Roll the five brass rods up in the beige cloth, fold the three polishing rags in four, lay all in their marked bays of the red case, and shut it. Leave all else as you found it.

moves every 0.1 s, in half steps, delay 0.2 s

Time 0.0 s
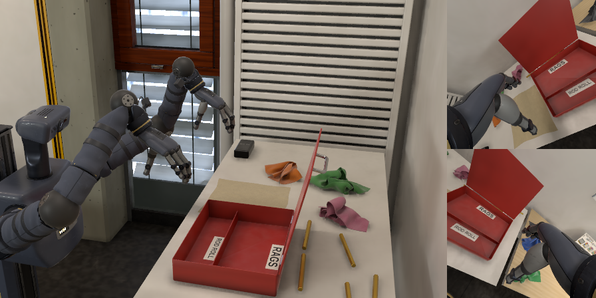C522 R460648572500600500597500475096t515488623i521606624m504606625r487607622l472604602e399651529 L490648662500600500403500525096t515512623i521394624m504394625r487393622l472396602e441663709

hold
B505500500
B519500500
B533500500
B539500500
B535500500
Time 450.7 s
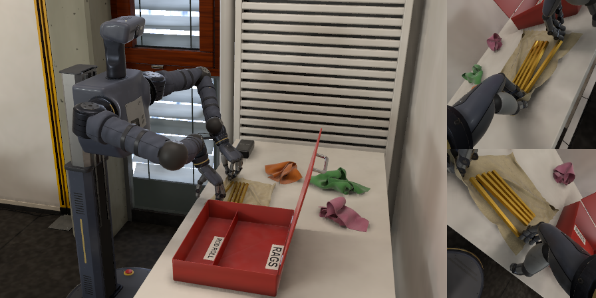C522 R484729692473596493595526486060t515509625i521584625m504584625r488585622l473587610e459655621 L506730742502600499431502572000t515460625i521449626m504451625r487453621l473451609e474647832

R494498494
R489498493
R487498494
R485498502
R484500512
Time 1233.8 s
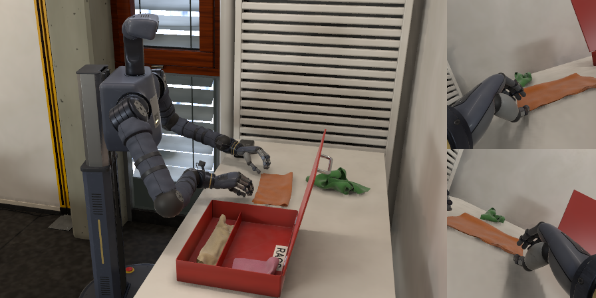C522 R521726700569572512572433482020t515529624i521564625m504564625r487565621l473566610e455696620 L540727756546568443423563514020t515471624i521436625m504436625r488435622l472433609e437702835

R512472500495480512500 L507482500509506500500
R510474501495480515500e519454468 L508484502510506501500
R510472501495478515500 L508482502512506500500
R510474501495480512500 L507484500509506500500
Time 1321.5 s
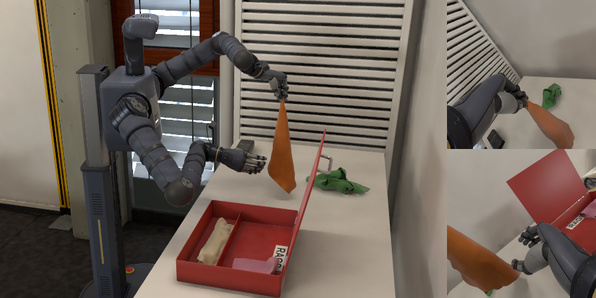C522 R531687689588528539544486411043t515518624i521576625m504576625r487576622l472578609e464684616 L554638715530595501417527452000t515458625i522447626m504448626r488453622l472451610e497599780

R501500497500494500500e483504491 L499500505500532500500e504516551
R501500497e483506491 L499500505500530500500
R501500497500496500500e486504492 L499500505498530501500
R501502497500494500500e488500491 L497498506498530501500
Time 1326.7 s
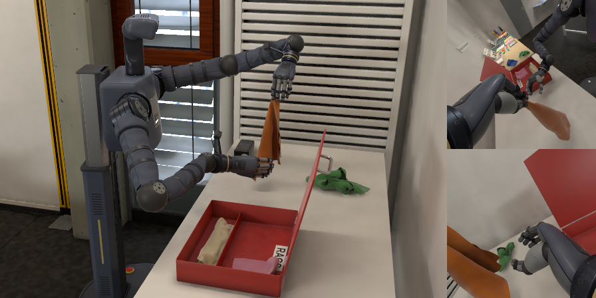C522 R536689687566528570575486435043t515518624i521576625m504576625r487576622l472578609e445681602 L548638721486599491533514593000t515458625i523448626m504449626r488453622l472451610e506624788

hold
hold
hold
hold
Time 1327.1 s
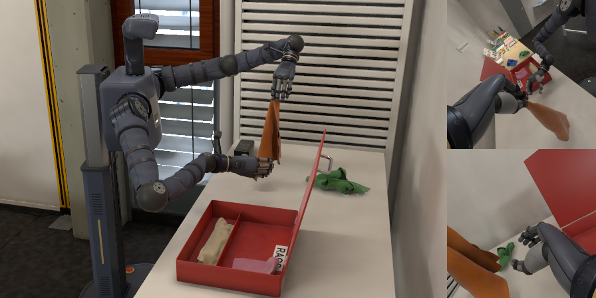C522 R536689688566528570575486435043t515518624i521576625m504576625r487576622l472578609e445681602 L548638721486599491533514593000t515458625i523448626m504449626r488453622l472451610e506624788

hold
hold
hold
hold
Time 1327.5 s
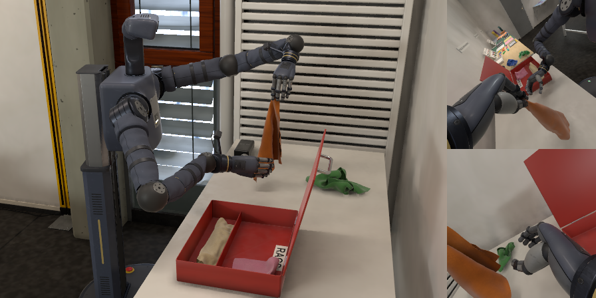C522 R536689688566528570575486435043t515518624i521576625m504576625r487576622l472578609e445681602 L548638721486599491533514593000t515458625i523448626m504449626r488453622l472451610e506624788

hold
hold
hold
hold
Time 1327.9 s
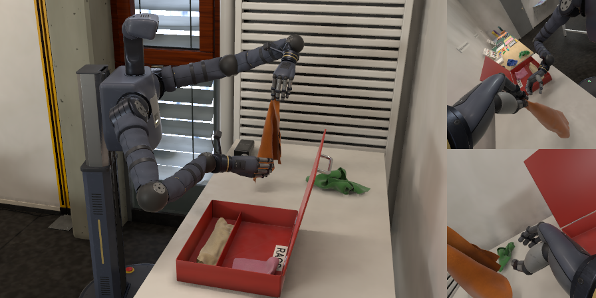C522 R536689688566528570575486435043t515518624i521576625m504576625r487576622l472578609e445681602 L548638721486599491533514593000t515458625i523448626m504449626r488453622l472451610e506624788

hold
hold
hold
hold
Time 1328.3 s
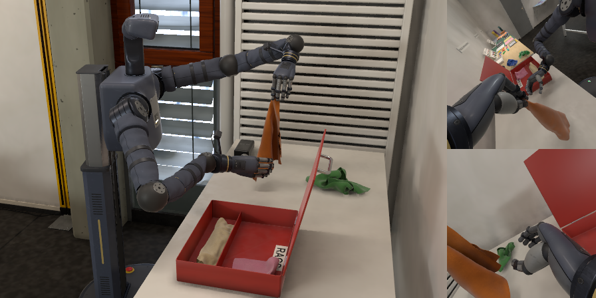C522 R536689688566528570575486435043t515518624i521576625m504576625r487576622l472578609e445681602 L548638721486599491533514593000t515458625i523448626m504449626r488453622l472451610e506624788

hold
hold
hold
hold
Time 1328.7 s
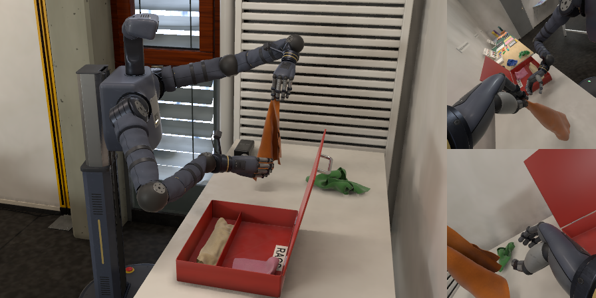C522 R536689688566528570575486435043t515518624i521576625m504576625r487576622l472578609e445681602 L548638721486599491533514593000t515458625i523448626m504449626r488453622l472451610e506624788

hold
hold
hold
hold
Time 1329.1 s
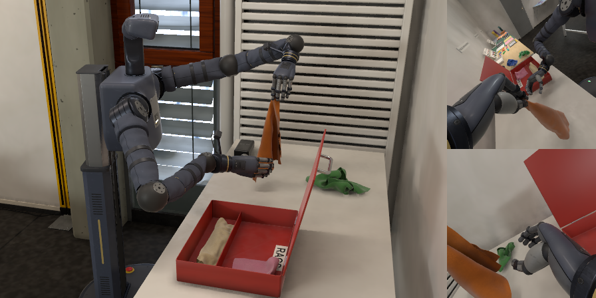C522 R536689688566528570575486435043t515518624i521576625m504576625r487576622l472578609e445681602 L548638721486599491533514593000t515458625i523448626m504449626r488453622l472451610e506624788

hold
hold
R508498507500496500500t500505500i500496500m500495500r500495500l500496500
R517498513503494501500
R524496521503492501500t500505500i500496500m500495500r500495500l500496500
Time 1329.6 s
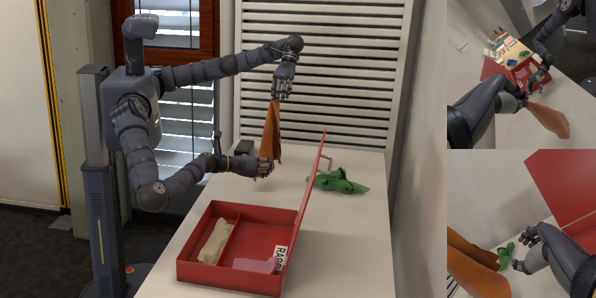C522 R536689688565528570575486435043t515518624i521576625m504576625r487575622l472577609e445681602 L548638721486599491533514593000t515458625i523448626m504449626r488453622l472451610e506624788

R529496527502490499500t500504500i500496500m500496500r500497500l500496500
R532496528502488499500t500503499i500499500m500499500e523514519
R529496527503488501500t501516496i500492499m500496499e516518521
R526496525503488501500t500503499i500499500m500499500
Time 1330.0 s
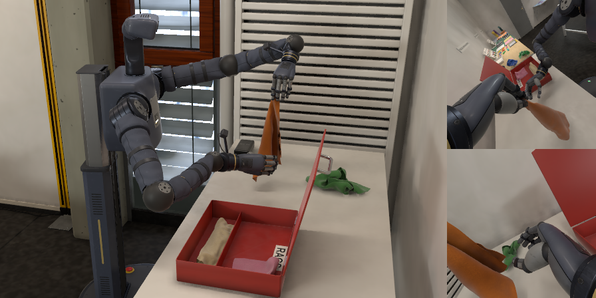C522 R542688693560526575579487441031t515524624i521570625m504569625r487570622l472572609e449682605 L548638721486599491533514593000t515458625i523448626m504449626r488453622l472451610e506624788

R522498522502490499500t501514497i500493499m500496499
R516500521502492499500t499492502i500502501m500501501 L500500500
R514500520502492499500
R512500521502494499500t499490502
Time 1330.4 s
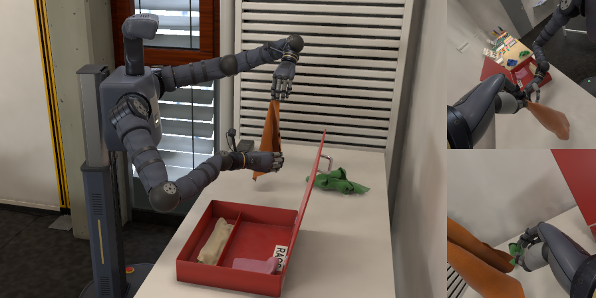C522 R547688698554525580584488447016t516535622i521565625m504567625r487569622l472571609e453685608 L548638721486599491533514593000t515458625i523448626m504449626r488453622l472451610e506624788

R511500519502496499500
R510502517503496501500
R510502517503496501500
R509504516500496500500
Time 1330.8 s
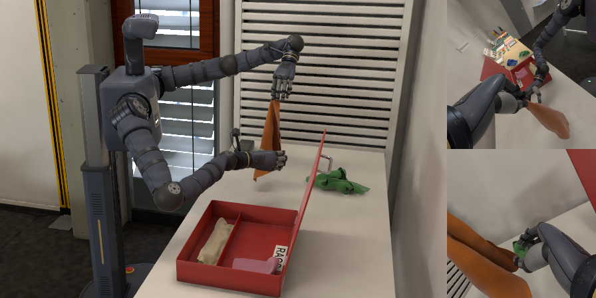C522 R550688703550523583586488451028t515525624i521568626m504568626r487569622l472571609e456686611 L548638721486599491533514593000t515458625i523448626m504449626r488453622l472451610e506624788

R506504515500496500500
R506504515502496499500
R507504512502496499500
R506504510503496501500
